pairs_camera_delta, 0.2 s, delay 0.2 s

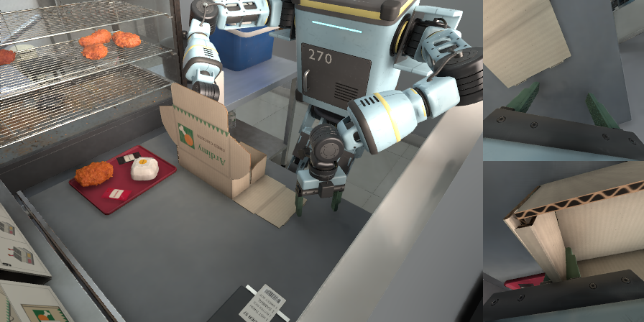R -169 -25 1016, -27 90 35, 76 42 -50, 9. L 204 129 814, 4 82 57, 99 -12 11, 90. Base. Camera 630, 3 -79 -61

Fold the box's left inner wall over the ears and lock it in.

R: position x=-3 y=+3 z=+4 rotation rx=+0.1 ry=-0.5 rz=+0.4 grip=-1 | L: position x=-3 y=+19 z=+10 rotation rx=-0.1 ry=+0.6 rz=+0.6 | base forward=+0 left=+0 turn_left=+0.0
